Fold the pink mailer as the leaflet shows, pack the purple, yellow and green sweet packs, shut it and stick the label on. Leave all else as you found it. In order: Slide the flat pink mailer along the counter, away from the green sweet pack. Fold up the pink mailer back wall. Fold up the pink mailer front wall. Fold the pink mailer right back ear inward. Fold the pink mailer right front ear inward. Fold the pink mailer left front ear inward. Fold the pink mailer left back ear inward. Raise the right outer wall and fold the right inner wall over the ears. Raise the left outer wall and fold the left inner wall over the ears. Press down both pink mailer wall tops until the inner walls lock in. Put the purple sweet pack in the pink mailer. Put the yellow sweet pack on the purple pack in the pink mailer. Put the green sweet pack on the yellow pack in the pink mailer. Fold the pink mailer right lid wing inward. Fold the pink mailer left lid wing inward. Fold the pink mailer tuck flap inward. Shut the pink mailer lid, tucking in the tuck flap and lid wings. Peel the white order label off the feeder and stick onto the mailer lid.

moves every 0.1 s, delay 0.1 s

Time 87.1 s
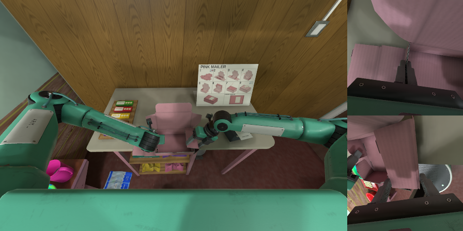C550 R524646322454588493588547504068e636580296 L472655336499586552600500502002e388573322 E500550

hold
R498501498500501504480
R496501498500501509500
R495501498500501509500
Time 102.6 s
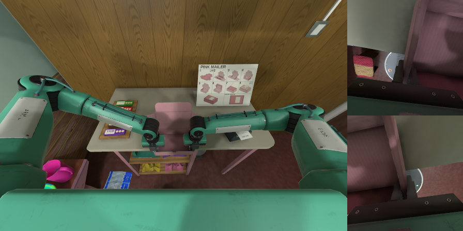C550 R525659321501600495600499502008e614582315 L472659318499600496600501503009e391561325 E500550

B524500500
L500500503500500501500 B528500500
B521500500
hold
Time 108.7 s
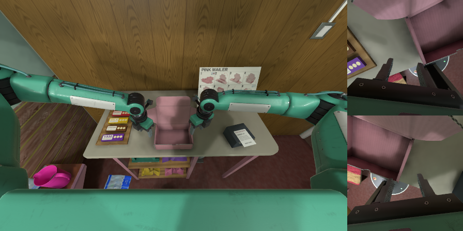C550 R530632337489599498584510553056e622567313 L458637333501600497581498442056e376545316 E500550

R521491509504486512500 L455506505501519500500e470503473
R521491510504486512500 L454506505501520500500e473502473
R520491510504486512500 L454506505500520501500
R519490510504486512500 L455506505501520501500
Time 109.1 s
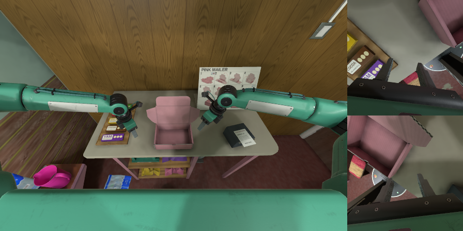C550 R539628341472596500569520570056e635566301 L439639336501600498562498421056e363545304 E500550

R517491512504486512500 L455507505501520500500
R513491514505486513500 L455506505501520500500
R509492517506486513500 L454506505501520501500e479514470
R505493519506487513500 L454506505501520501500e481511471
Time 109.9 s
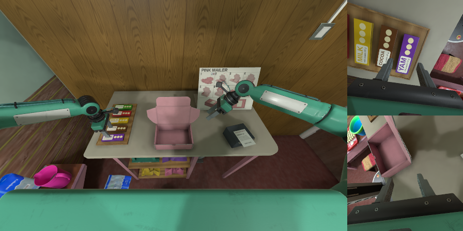C550 R546623356440580496527525593056e643571290 L404645341501600499512499401056e346551280 E500550

R499494523507488513500
R499493523507487513500e488512513
R498493522507487513500e486511515
R499494518506490510500
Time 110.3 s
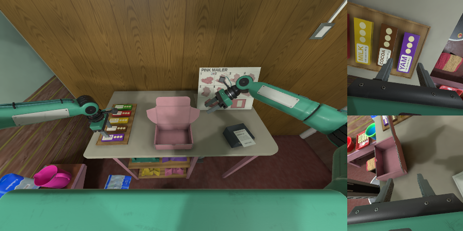C550 R545620366428568491506519598056e639575294 L404644341501600499512499401056e345551279 E500550

R499497509503495506500
hold
hold
hold
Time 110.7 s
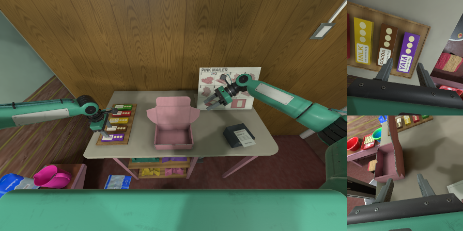C550 R545619370423563489498515599056e636578297 L404644341501600499512499401056e345551279 E500550

hold
hold
R501500499
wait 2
R501499498
hold
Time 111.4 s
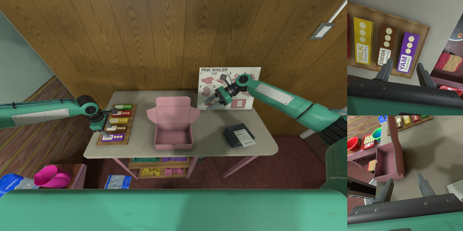C550 R545619370423563489498515599056e636578296 L404644341501600499512499401056e345551279 E500550

L500501499500501500500
L502512498500503500500
L504525496500504500500
L504531496500503500500
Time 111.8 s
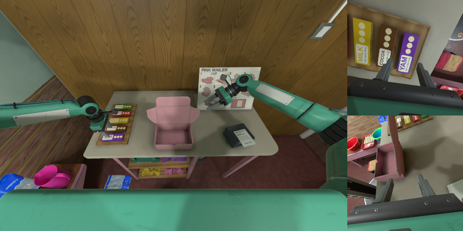C550 R546619369423563489498515599056e636578296 L404648341501600499509499400056e346553281 E500550

L501528497501502500500
R500499499 L500523498e504514506
L500518499e503513505
L501511499
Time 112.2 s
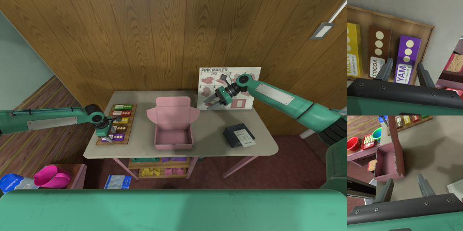C550 R546619369423563489498515599056e636578296 L405658340501600499507499400056e347557283 E500550

hold
hold
L500499499
L500499499500500500497
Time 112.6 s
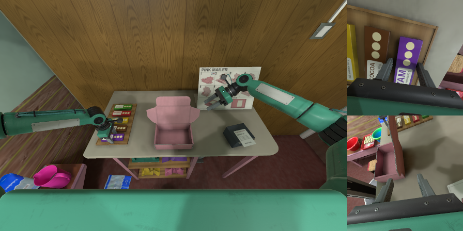C550 R546619369423563489498515599056e636578296 L405661340501600499507499400056e347558284 E500550

L500498499
L500496499500500500497
L500496499
L500497499500500500497
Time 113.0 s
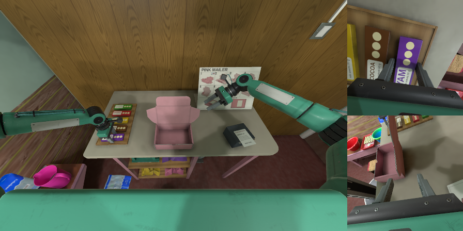C550 R546619369423563489498515599056e636578296 L405660340501600499507499400050e347558284 E500550

L500499499
L500499499500500500497
hold
L500499499500500500497
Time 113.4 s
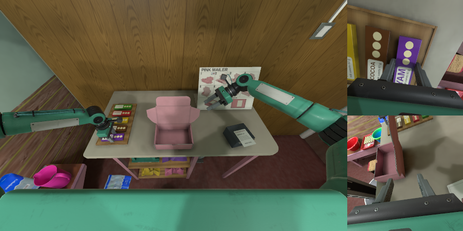C550 R546619369423563489498515599056e636578296 L405660340501600499507499400044e347558283 E500550

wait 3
L500487499
L500474499
L501461499
L504456499
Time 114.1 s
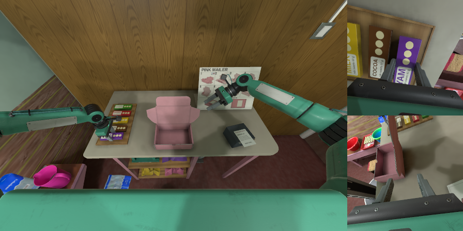C550 R546619369423563489498515599056e636578296 L405655340501600499507499400043e346557281 E500550

L517458499
L533467499e509489517
L547481499500501500500e517491531
L554493498e524494540
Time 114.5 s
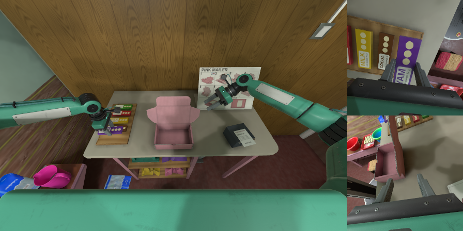C550 R546619370423563489498515599056e636578297 L414638340501600499507499400043e348551285 E500550

L557499497500501500500e529497544
L556499497e530499542
L557499497e535501543
L556499497500501499500e538502541
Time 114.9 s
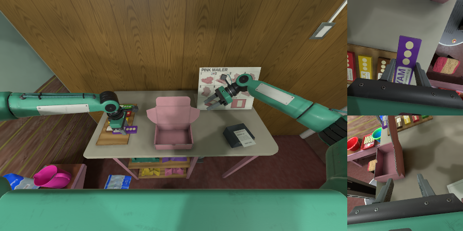C550 R546619369423563489498515599056e636578296 L434638339500600499506499400043e357550298 E500550

L556499497e540501539
L557499497500501499500
L556499498
L556499497500501500500
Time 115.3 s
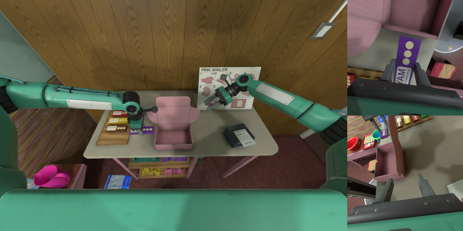C550 R546619369423563489498515599056e636578296 L457638338500600499504499400043e373551314 E500550

L555499497e550503530
L555499497500501499500e549502526
L554499498501501499500
L552503497
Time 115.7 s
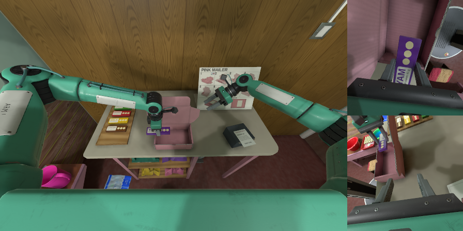C550 R545619369423563489498515599056e636578296 L483638337500600499503499400043e398553329 E500550

L538517497500501500500
R499499499500500499500 L523531498
L509540499e517524504
L501542499e510524501
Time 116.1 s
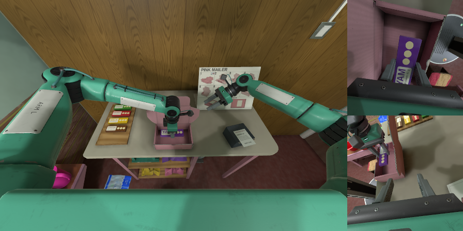C550 R545619369423563489498515599056e635578296 L497644337500600499502499400043e409558332 E500550

L498535499e507521500
L499523499
L499513499
hold
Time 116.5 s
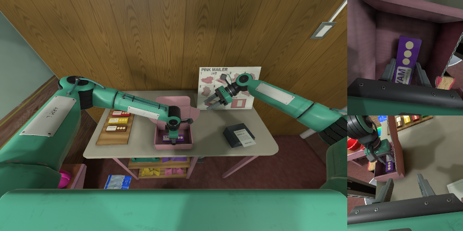C550 R545619369424564489498515599056e636578296 L498659337500600499502499400043e413567332 E500550

hold
hold
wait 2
L498498498
hold
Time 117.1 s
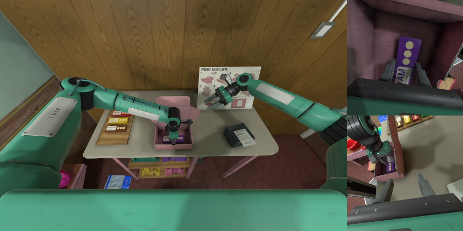C550 R545619369424564489498515599056e636578296 L497660337500600499502499400043e412567332 E500550

hold
hold
L499499499500500500513
hold
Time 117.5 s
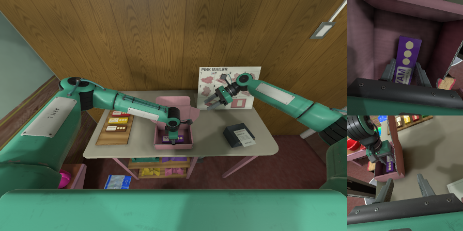C550 R545619369424564489498515599056e636578296 L497660336500600499502499400043e412567332 E500550

hold
hold
L500497499
L500486499
L499473499
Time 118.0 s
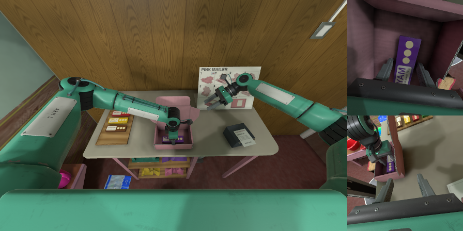C550 R545619369424564489498515599056e636578296 L497659337500600499502499400056e412566332 E500550

L499461499
L497455499
L485459499e481474496
Re498500502 L470469499e469477491
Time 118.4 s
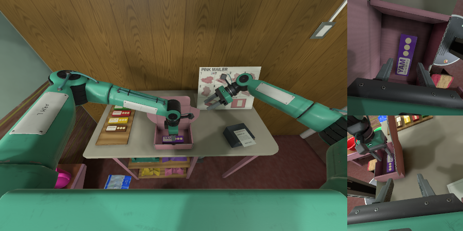C550 R545619369424564489498515599056e636578296 L497645336500600499502499400056e409559332 E500550

L455482498e457484485
L447494497e454493481
L444499498500500500500
L445500498
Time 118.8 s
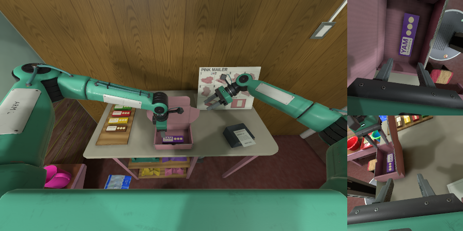C550 R545619369424564489498515599056e636578296 L481637336500600499502499400056e393552327 E500550

L445500498
L445500499
L446500502e460496468
L446501506e463496467
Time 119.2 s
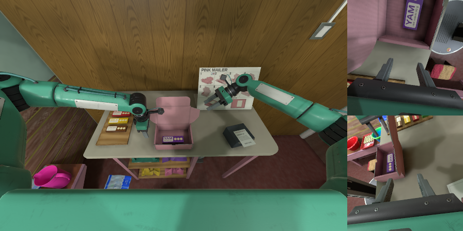C550 R546620369424564489498515599056e636578296 L459638336501600499502499400056e373552314 E500550

L449502513500499501500e470499471
L450503521e476502475
L454504528500498501500e486501484
L457506532
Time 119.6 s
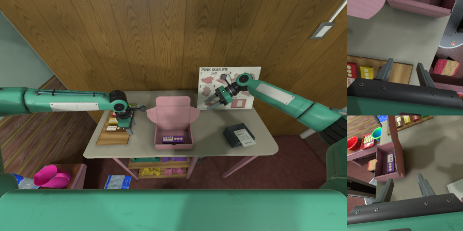C550 R546619369424564489498515599056e636578297 L438638342501600499503499400056e360551302 E500550

L460506535500498500500
L460506536501498500500
L460506536501498501500
L460505536501498501500e503504504
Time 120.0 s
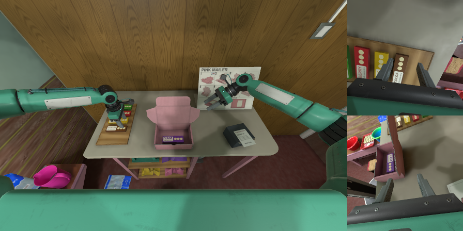C550 R546619369424564489498515599056e636578296 L419642358501600499506499400056e356553297 E500550

L461505535e506503508
L464505532501498500500
L477502521
L491500507
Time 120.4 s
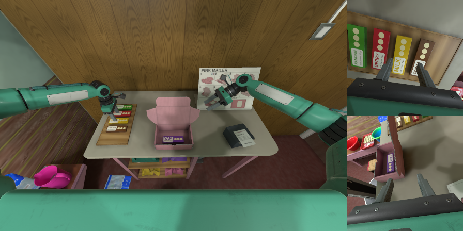C550 R546620369424564489498515599056e636578296 L405645371501600499508499400056e357555298 E500550

L500499499500500501500
L501499498
hold
hold
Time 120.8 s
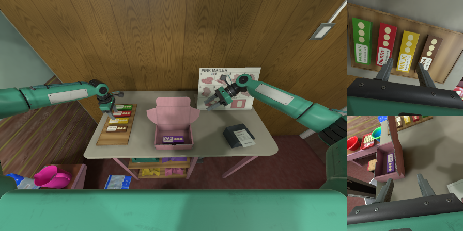C550 R546620369424564489498515599056e636578296 L402645373501600499509499400056e358555299 E500550

hold
hold
L501499499
hold
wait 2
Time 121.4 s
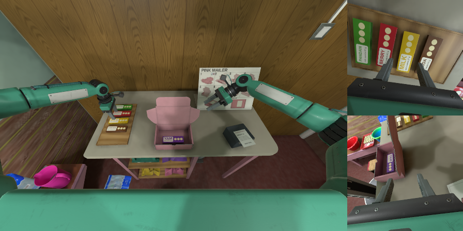C550 R546620369424564489498515599056e636578296 L403645373500600499509499400056e358555299 E500550

L503513497500502500500
L506527497500504500500
L505532497
L503528499e509511510
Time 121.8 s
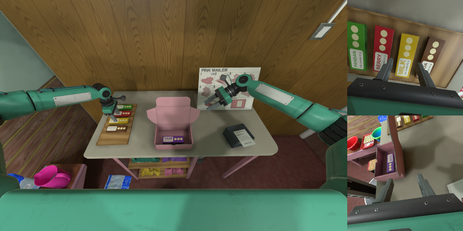C550 R546620369424564489498515599056e636578296 L404654373500600499505499400056e360559301 E500550

L501523498
L500517499
L500509499
hold
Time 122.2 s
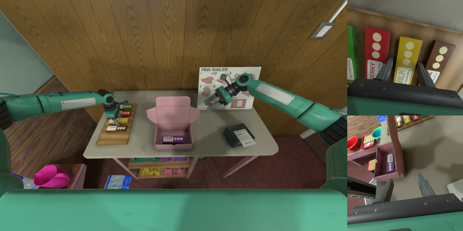C550 R546619369424564489498515599056e636578296 L404661373500600499506499400056e361561303 E500550

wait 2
L500497499500501500497
L500496499
L500496499500500500497
hold
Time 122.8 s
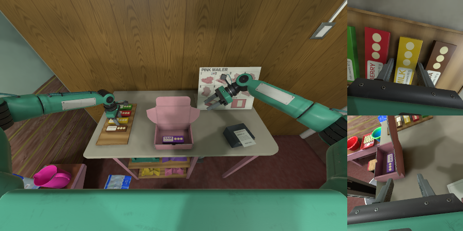C550 R546619369424564489498515599056e636578296 L404660373500600499505499400053e361561303 E500550

L500499499500500500497
hold
L500499499501500500497
hold
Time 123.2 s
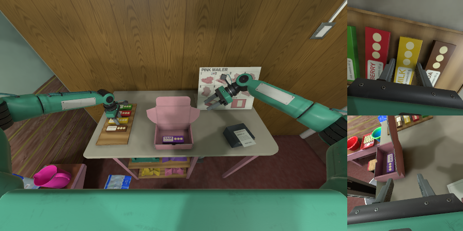C550 R546619369424564489498515599056e636578296 L404660373501600499505499400047e361561303 E500550

L500499499500500500497
hold
hold
L501487499
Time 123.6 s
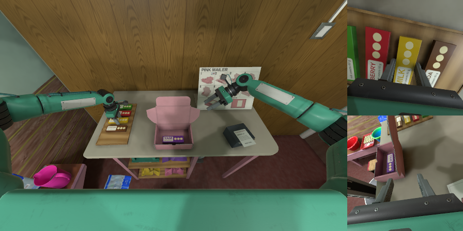C550 R546619369424564489498515599056e636578296 L404660373500600499505499400043e361561303 E500550

L501474498
L501461499
Re498501502 L501456496e494481494
L509457487e493479491
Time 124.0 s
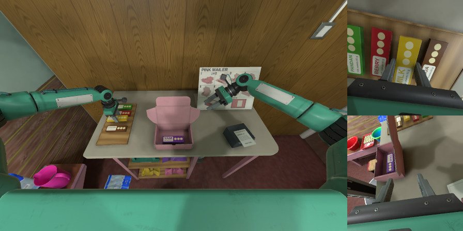C550 R546619369424564489498515599056e636578296 L405649373501600499505499400043e358555300 E500550

L519467476
L527481465
L532491459500501500500
L535498456
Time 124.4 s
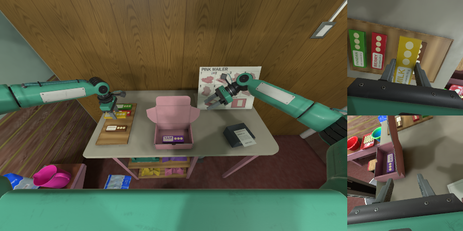C550 R546618369424564488498515599056e636578296 L413637362500600499505499400043e355550295 E500550

L538500459500501499500e502497503
L542500464499501499500
L547500471
L551500479
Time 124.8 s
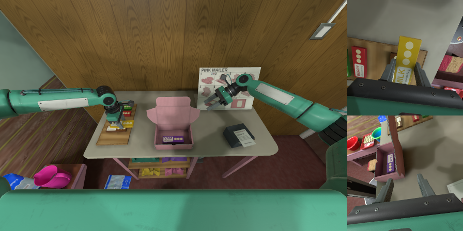C550 R546620370424564489498515599056e636578297 L429638346500600499503499400043e357551299 E500550

L554499486500501500500
L555499491e536500536
L556499493e541499537
L556498494500500499500e541500534
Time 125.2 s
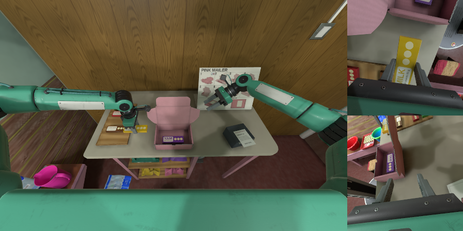C550 R546619369424564489498515599056e636578296 L448638341500600499502499400043e367551309 E500550

L556498494e543504532
L555499494e546504530
L555499494e547505527
Re498502502 L555499494e549505525
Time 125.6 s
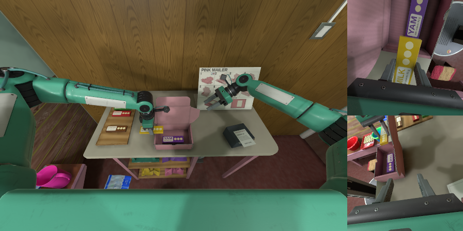C550 R546619369424564489498515599056e636578296 L471638339500600499502499400043e385551322 E500550

L554501494e548508521
Re497499503 L546509496e545510518
L536522495
L519531498
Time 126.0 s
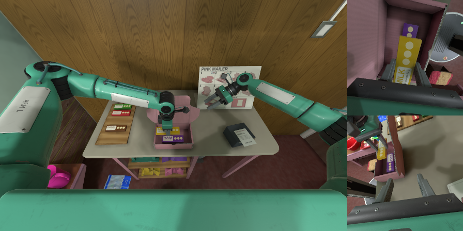C550 R545618369424564488498516599056e636578296 L492638337500600499502499400043e404553331 E500550

L505540498
L498534499
L498524499
L499512499
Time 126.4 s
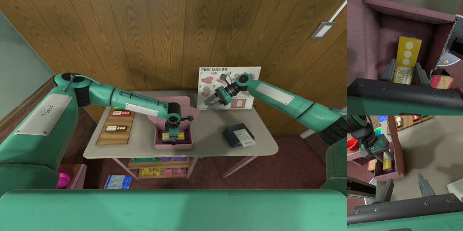C550 R545619369424564489498515599056e636578296 L498655336500600499502499400043e412565332 E500550

hold
hold
hold
hold
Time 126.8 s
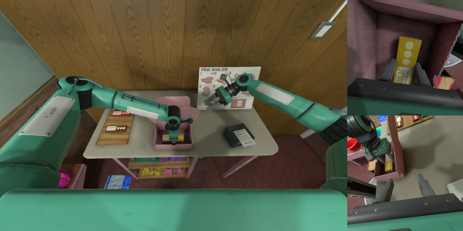C550 R545619369424564489498515599056e636578296 L498657336500600499502499400043e412565332 E500550

L499499499
hold
L498499499
hold
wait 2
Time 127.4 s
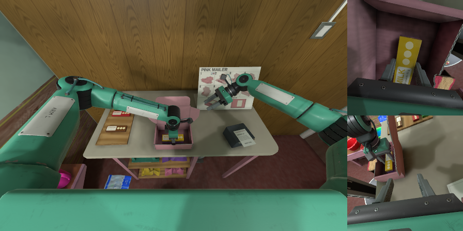C550 R545619369424564489498515599056e636578296 L497657336500600499502499400043e411566332 E500550

L499499499500500500513
hold
hold
hold
L499492499e502493501
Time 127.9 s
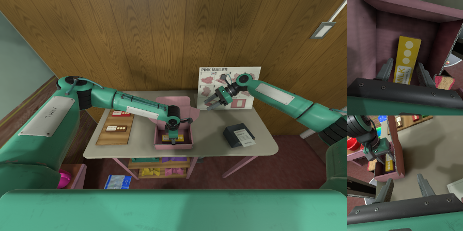C550 R545619369424564489498515599056e636578296 L497657336500600499502499400056e411565332 E500550

L499478499
L498463499
L494454498
L480459498
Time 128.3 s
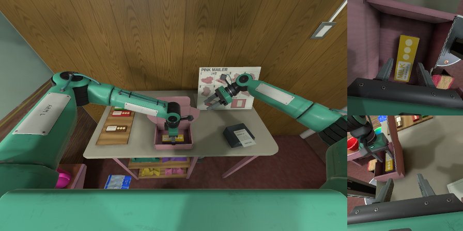C550 R545619369424564489498515599056e635578296 L497646336500600499502499400056e409557332 E500550

L461475498e460483487
Re498500503 L446491498e451489482
L440497498e449492477
L440498498
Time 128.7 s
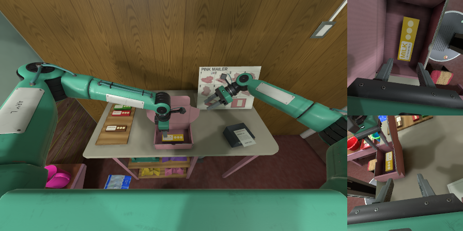C550 R545619369424564488498515599056e635578296 L483637336500600499502499400056e395552327 E500550

L441500497
L441500500
L442500503e457497466
L444501511e464498468
